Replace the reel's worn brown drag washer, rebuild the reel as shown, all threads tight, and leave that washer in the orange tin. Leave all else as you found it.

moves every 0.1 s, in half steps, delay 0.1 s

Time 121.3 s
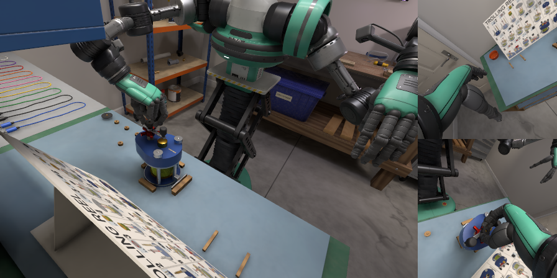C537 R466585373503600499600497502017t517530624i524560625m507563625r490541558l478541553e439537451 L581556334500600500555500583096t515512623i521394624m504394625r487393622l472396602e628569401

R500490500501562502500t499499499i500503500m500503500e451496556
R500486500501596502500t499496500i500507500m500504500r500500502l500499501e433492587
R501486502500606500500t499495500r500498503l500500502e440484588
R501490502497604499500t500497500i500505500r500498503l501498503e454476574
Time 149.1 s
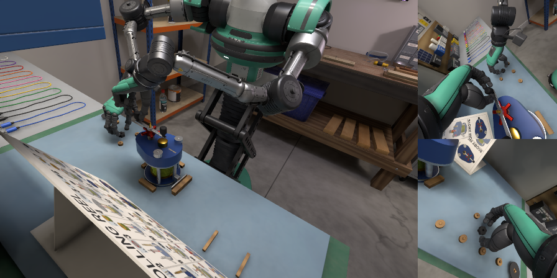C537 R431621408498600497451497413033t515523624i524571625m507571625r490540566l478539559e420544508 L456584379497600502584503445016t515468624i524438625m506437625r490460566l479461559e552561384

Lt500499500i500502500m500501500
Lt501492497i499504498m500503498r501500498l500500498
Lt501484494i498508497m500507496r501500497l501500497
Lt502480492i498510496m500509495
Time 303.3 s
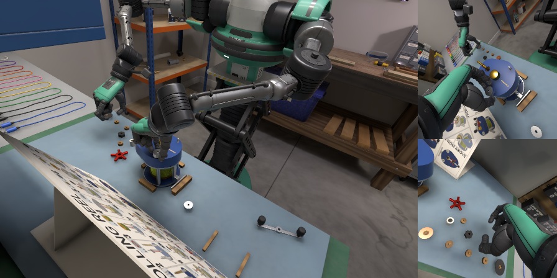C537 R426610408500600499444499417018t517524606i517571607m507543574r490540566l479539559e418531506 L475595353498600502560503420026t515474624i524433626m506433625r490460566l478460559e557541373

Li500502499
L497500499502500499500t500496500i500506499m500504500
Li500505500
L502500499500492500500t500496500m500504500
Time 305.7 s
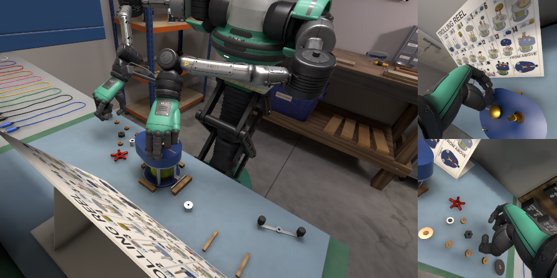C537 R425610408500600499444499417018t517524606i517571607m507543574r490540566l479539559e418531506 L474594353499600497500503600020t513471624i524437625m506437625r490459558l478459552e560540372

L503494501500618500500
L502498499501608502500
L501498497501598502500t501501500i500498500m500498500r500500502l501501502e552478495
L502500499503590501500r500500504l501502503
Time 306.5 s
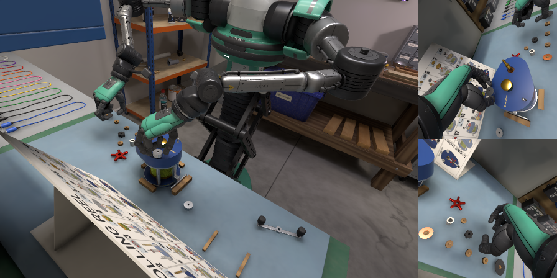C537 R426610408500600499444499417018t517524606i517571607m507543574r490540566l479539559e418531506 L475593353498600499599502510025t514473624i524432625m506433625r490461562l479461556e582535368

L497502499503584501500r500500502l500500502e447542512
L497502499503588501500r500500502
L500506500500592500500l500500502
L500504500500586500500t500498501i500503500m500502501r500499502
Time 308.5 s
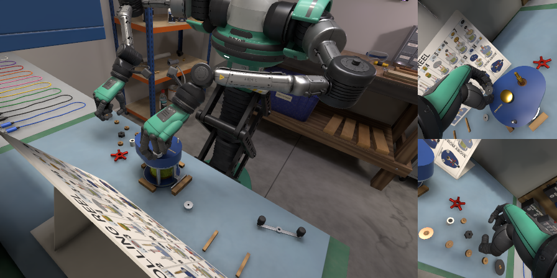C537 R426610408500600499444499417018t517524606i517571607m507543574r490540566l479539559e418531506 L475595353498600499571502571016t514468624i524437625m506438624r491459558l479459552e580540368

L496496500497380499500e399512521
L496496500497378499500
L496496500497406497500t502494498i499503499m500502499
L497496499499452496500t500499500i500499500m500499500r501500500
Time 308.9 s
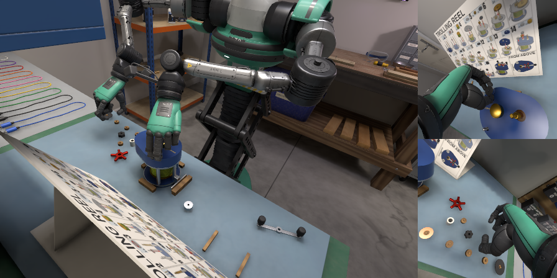C537 R426610408500600499444499417018t517524606i517571607m507543574r490540566l479539559e418531506 L475595353499600498494502600016t514469624i524438625m506438624r490458557l478458551e562544373

L499494498499512498500t500501500
L502492499500572500500t501501500i500498500m500498500e564482472
L504492500500608500500t502501500i500497500m500498500e596476466
L504494500502620499500t501501500i500497500m500498500e599480474
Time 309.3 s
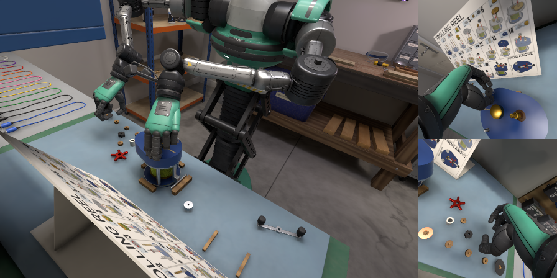C537 R425610408500600499444499417018t517524606i517571607m507543574r490540566l479539559e418531506 L474594353499600497517503599021t513472624i524436625m506436625r491458557l478458551e562543372

L503496501502616499500t500501500
L502500499500606500500e567482491
L502500499501598502500t500501500m500499500r499501502l500501501
L501498497501590502500i500499500r499500504l501503503
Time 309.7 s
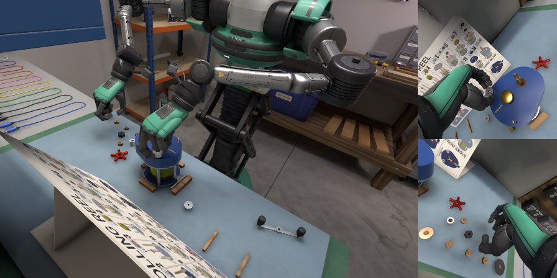C537 R426610408500600499444499417018t517524606i517571607m507543574r490540566l479539559e418531506 L474593353498600498578502562024t514473624i524433625m506434625r491458557l478458551e580539368

L500498496501584502500t501501500m500499500r500501503l500502505
L500498496503582501500r500501506
L501502497503584501500l500500502
L499502498503586501500r500500504l501500502
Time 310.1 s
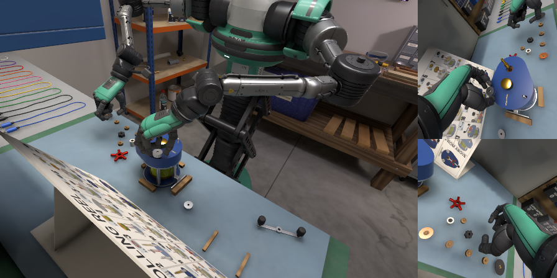C537 R426610408500600499444499417018t517524606i517571607m507543574r490540566l479539559e418531506 L475593353498600500600502496026t515474624i524433625m506433625r490460563l478461556e582539368

L499502498503586501500
L498502501501592502500m500499500l500500502e411502514
L498506501500594500500l500500502
L500502500500568500500
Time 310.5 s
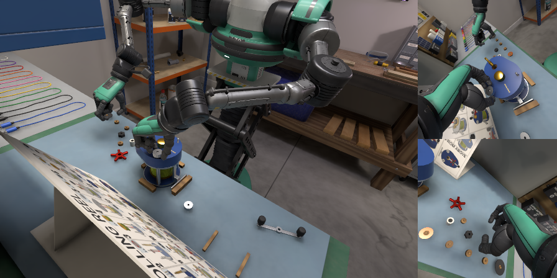C537 R426610408500600499444499417018t517524606i517571607m507543574r490540566l479539559e418531506 L475594353498600502582503442026t515474624i524433625m506433625r490460565l479461558e568542370

L500500500500530500500
L502500499
hold
hold
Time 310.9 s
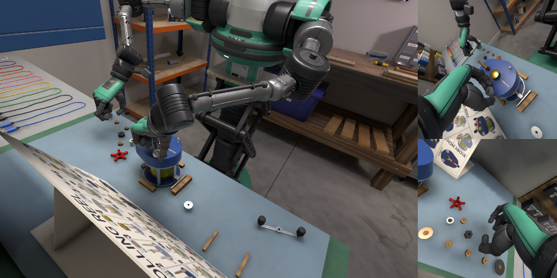C537 R425610408500600499444499417018t517524606i517571607m507543574r490540566l479539559e418531506 L475595353498600503560503420026t515474624i524433625m506432625r490460566l479461559e557541374

hold
Lt500496500i500503500m500503500
Lt500495500i500504500m500504500
Li500504500
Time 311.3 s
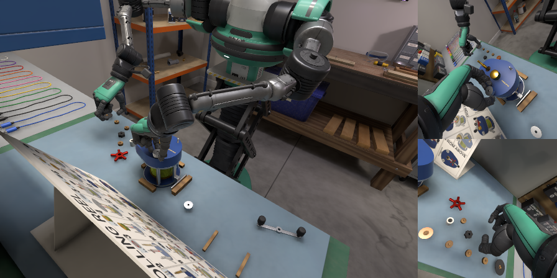C537 R425610408500600499444499417018t517524606i517571607m507543574r490540566l479539559e418531506 L475595353498600503561503421023t515472624i524434625m506434625r490460566l479461559e557541374

L503500501500494500500t500496500i500504500m500504500
L501500502499460498500t500498499i500501500m501500500
L501500502499422498500t501494498i499502499m500501499r500500499l500500499
L503498501500408500500t502489497i499504499m500503499r500500497l501500497e607496477
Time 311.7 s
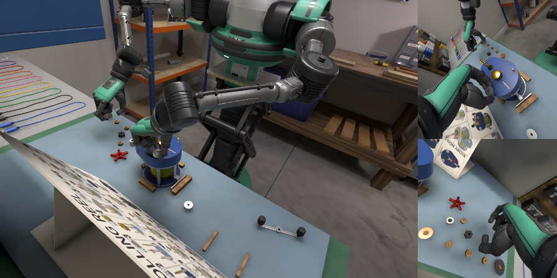C537 R425610408500600499444499417018t517524606i517571607m507543574r490540566l479539559e418531506 L475595353499600502575501434019t514470624i524436626m507436625r490460566l479461559e561542372

L501496504499410503500t503488496i499505498m499504498
L500498504499412503500t503490497i499506498r500500497l501499497
L500498504501414502500t503490497i499508498m500505498r500500497
L500496504501418502500l500500498
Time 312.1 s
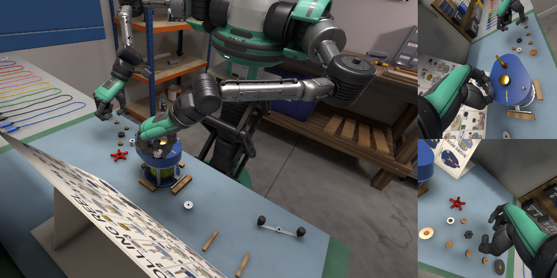C537 R426610408500600499444499417018t517524606i517571607m507543574r490540566l479539559e418531506 L475595353498600500599502487016t514468623i524436625m506437624r490460562l479461556e580540368

L498496505498420501500m500504499r500500497l500500498e508494499
L497496503498414501500l500500498
L497496503498408501500r500499497l500499498
L496496501498400501500
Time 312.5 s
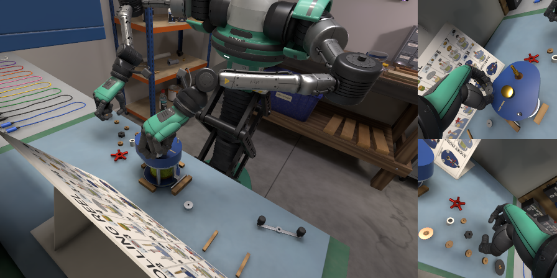C537 R426610408500600499444499417018t517524606i517571607m507543574r490540566l479539559e418531506 L475594353498600499584502554016t514468624i524436625m506438624r491460559l479460553e582538368

L496498501497390499500e422508509
L496498501499382498500t503489497r499499499l500499499
L496496500497380499500
L496498500497396497500
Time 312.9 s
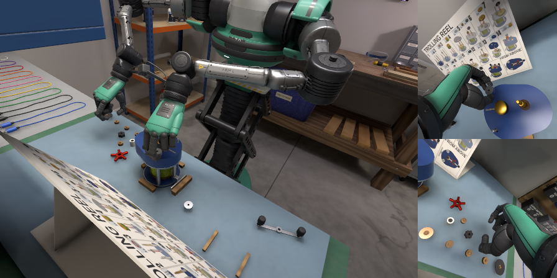C537 R426610408500600499444499417018t517524606i517571607m507543574r490540566l479539559e418531506 L475594353498600499530502595016t514468624i524437625m506438624r490459557l479459552e569541370

L498496501497442497500r500499499e440502522
hold
L499496498
hold
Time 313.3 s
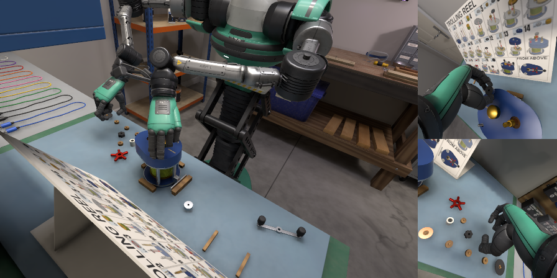C537 R425610408500600499444499417018t517524606i517571607m507543574r490540566l479539559e418531506 L475594353500600497483503598016t514468624i524437625m506438624r490458556l478458551e556542374

hold
hold
L499482498
L499468498
L505466496500502500500
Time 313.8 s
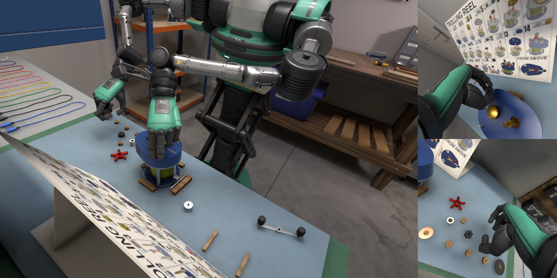C537 R426610408500600499444499417018t517524606i517571607m507543574r490540566l479539559e418531506 L475593353500600497483503598016t514468624i524437625m506438624r490458556l478458551e556542374

L515474490500506500500t503491498i499506498m500502500r500499499
L534482476500514500500t503493498i499505498m500501500
L552488462502522499500
L567492452502528499500t501493498i499506498e594486476
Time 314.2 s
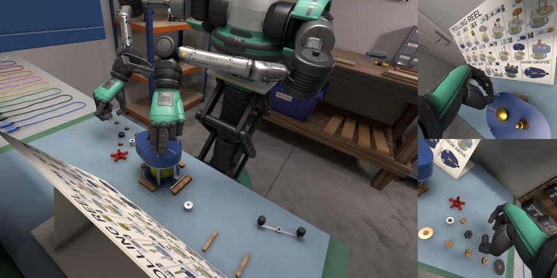C537 R425610408500600499444499417018t517524606i517571607m507543574r490540566l479539559e418531506 L477587351500600497486503599016t516468624i524436625m506438625r490457556l478458551e561540372

L576496446500532500500t501491498i499507498e606484480
L577500446500534500500t500493498i499506498
L573512450502536499500t501491498i499507498m500502499
L560528457501536502500t501490498
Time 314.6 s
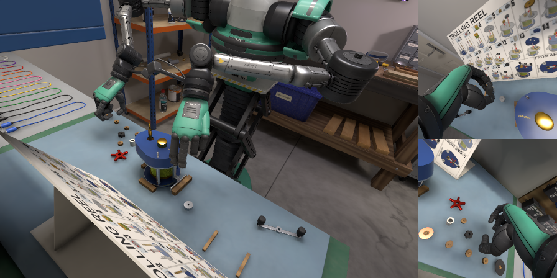C537 R426610408500600499444499417018t517524606i517571607m507543574r490540566l479539559e418531506 L491586341500600497508503600016t516468624i524436625m506438625r490457556l478458551e582537368

L546546465501534502500t502489497i498508498m500503499
L534568476500534500500
L522584485500534500500t502489497i498509498m500504499e534516510
L517592489500534500500
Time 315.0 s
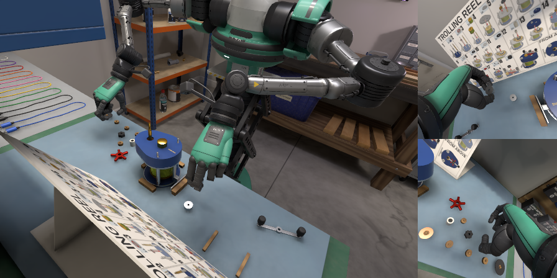C537 R426610408500600499444499417018t517524606i517571607m507543574r490540566l479539559e418531506 L503593332499600498533503594016t515468624i524436625m506438624r490457556l478458551e598539370

L513592490501532502500
L512582493501528502500
L510568494500522500500
L505552496498512501500
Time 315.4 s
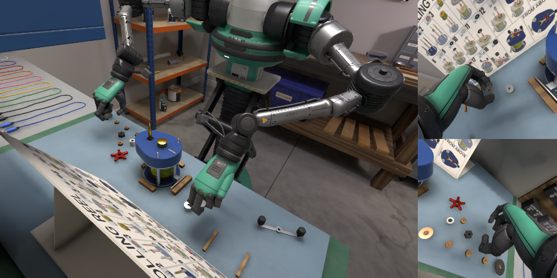C537 R426610408500600499444499417018t517524606i517571607m507543574r490540566l479539559e418531506 L507615330499600498557502582016t515468624i523436626m506439625r490457556l478458551e601544372

L502538499499506503500
L501520502t501490498i499508498m500502499
L501506502500500500500t500492498i500507498m500501499
hold
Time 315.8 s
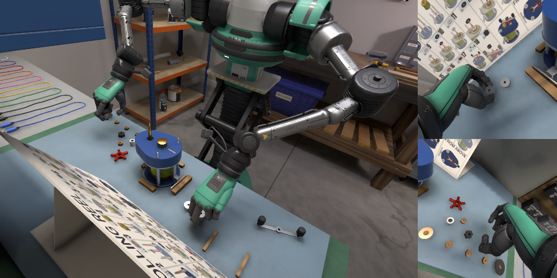C537 R425610408500600499444499417018t517524606i517571607m507543574r490540566l479539559e418531506 L507623329498600498563503578016t515468624i523436626m506439625r490457556l478458551e601547372

hold
Lt502492498
L500502500
L500504500
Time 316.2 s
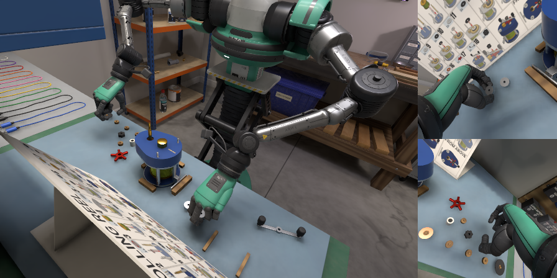C537 R426610408500600499444499417018t517524606i517571607m507543574r490540566l479539559e418531506 L507623329498600498563503578016t514468624i524437626m506438624r490457556l478458551e601547372

L500504500
L500504500
L500506500
L500506500
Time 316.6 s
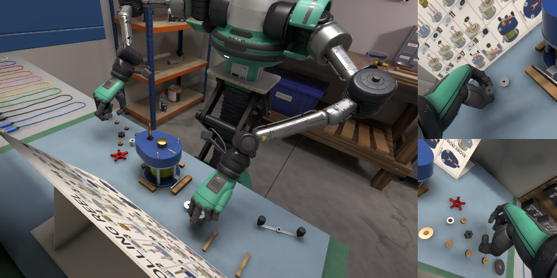C537 R426610408500600499444499417018t517524606i517571607m507543574r490540566l479539559e418531506 L507624329498600498562503578016t514469624i524437626m506438624r490457556l478458551e600547372

L500504500
L501504502
L499506503t502490497i498507498m500503499
L500500500t503488497i498508498m500504499
hold
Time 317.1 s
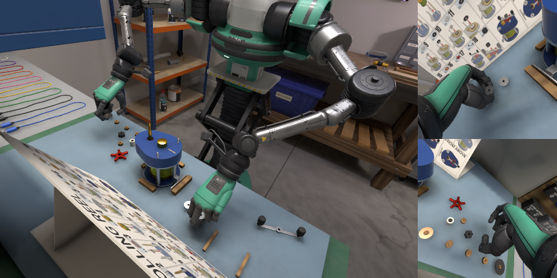C537 R426610408500600499444499417018t517524606i517571607m507543574r490540566l479539559e418531506 L507625329498600498562503578016t514468624i524437626m506438624r490457556l478458551e600548373

Li499509497
hold
Lt502488496
hold
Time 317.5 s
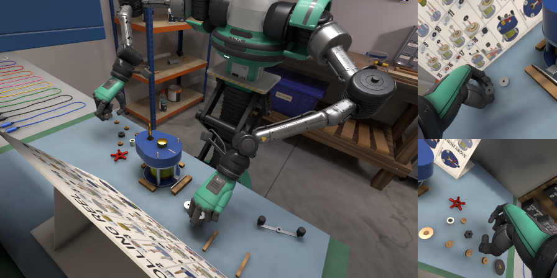C537 R426610408500600499444499417018t517524606i517571607m507543574r490540566l479539559e418531506 L507625329498600498562503578015t515468625i524437625m506439625r490457556l478458551e600548373

Lt502489497i498507498m500503499
Lt501495499i499503499m500501499
Lt500500501i501500500m500499500
Lt500501500i501499500
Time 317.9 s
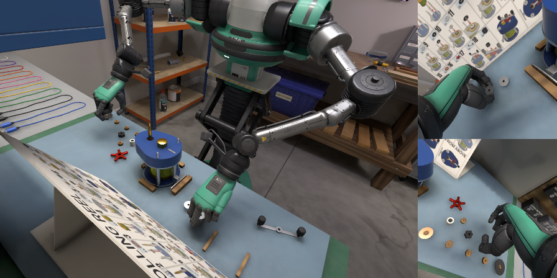C537 R426610408500600499444499417018t517524606i517571607m507543574r490540566l479539559e418531506 L507625329498600498562503578016t515469624i524437625m506439625r490457556l478458551e600548373

Lt500502500i500499500m500498500
L500488500t500502500i499498500m500498500
L500472500t500504500i500496500m500496500
L500470500t500506500i500495500m500494501r500502504l500501502
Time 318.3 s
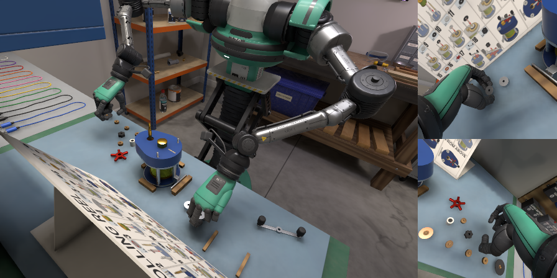C537 R426610408500600499444499417018t517524606i517571607m507543574r490540566l479539559e418531506 L507624329498600498562503578020t514471625i524435626m506436625r490457556l478458551e601547372

Lr500501503l500502505
Lr500502506l500501504
Lt501501500
Lt501500500i499501500l500500502
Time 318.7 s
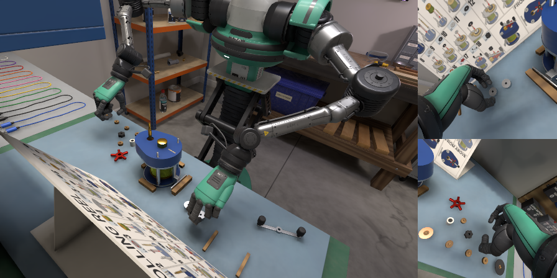C537 R426610408500600499444499417018t517524606i517571607m507543574r490540566l479539559e418531506 L507621329498600498562503578031t514476625i524430626m506431625r490459560l478460555e601546372

L497482503500504500500t500505500i499495500m500494500r500500502
L494458507500510500500i500495500r500500502l500500502
L489430511500518500500r500500502
L487408516500524500500r500500502l501500501
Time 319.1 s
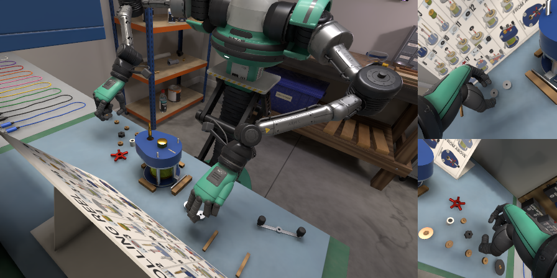C537 R426610408500600499444499417018t517524606i517571607m507543574r490540566l479539559e418531506 L507617330498600498565503576039t515480625i523426626m506426626r490460563l478460557e602544372

L479398523500528500500r500500502l501500501
L470400533502530499500e502460493
L455418550502532499500l500501501e487464490
L442440566500534500500
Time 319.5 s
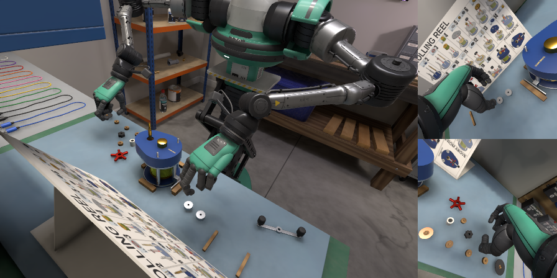C537 R426610408500600499444499417018t517524606i517571607m507543574r490540566l479539559e418531506 L502596335498600498579503562041t514481625i524425626m506425626r490460566l479460559e605537371

L431466577500534500500
L427484581500530500500
L427500583502528499500
L432508578502526499500
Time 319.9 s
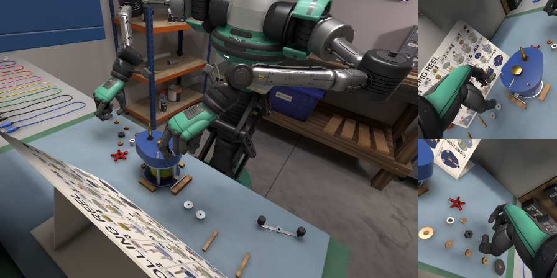C537 R426610408500600499444499417018t517524606i517571607m507543574r490540566l479539559e418531506 L488588350497600498591503541041t514481625i524425626m506425626r490460566l478461559e596535369

L445510563501522502500
L462512545501516502500e465504499
L479508523
L493502509
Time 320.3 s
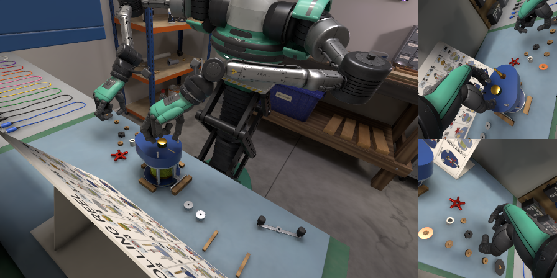C537 R425610408500600499444499417018t517524606i517571607m507543574r490540566l479539559e418531506 L476590364497600499597503526041t514481625i524425626m506425626r490460566l478461559e586537368

L501500502500500500500
hold
hold
L499506498
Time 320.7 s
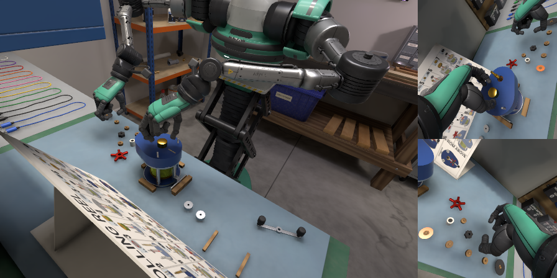C537 R426610408500600499444499417018t517524606i517571607m507543574r490540566l479539559e418531506 L475590365497600499597503525041t514481625i524425626m506425626r490460566l478461559e585537368

L499516498
L502522499
L502520499t501498500i500502500m500502500
L500514500t501492500i500508500m500507500
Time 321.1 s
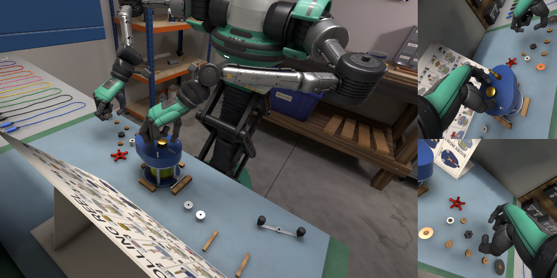C537 R426610408500600499444499417018t517524606i517571607m507543574r490540566l479539559e418531506 L475594365498600500597503525041t514481625i524425626m506425626r490460566l478461559e585538368

Lt500487500i500513500m500512500
Lt500496499i500502499m500502499
Lt501490497i499505498m500505498r500500498l501500499
Lt502483495i498508497m500507497r500500497l501500497
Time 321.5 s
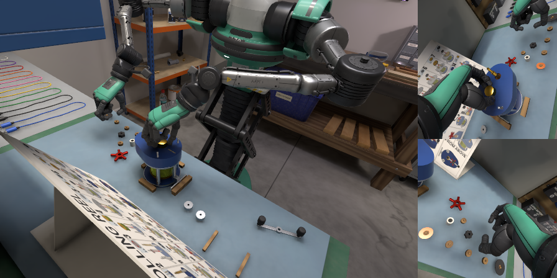C537 R426610408500600499444499417018t517524606i517571607m507543574r490540566l479539559e418531506 L475595365498600499597503525025t515473624i524433625m506432625r490460566l478461559e585539368

Lt502480494i499511498m499510497
Lr500500497l501500497
Lt501481494i499510497r500500497
Li498510497r500500497l500500498
Lm500508497r500500497l500500498
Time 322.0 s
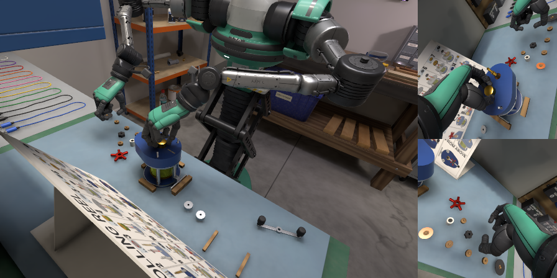C537 R426610408500600499444499417018t517524606i517571607m507543574r490540566l479539559e418531506 L475595365497600499597503525020t515470624i524435625m506435624r491460562l479461556e585539368

hold
Lr500499497l500499498
hold
L502490499
L502480499498502501500r499499499l500499499
